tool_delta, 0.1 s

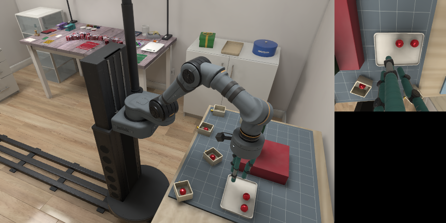R 262 714 550, -1 100 1, 33 1 -94, 36. Base. Camera 804, 0 61 79, 100 0 0

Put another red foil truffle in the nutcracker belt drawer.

R511552509499501498500
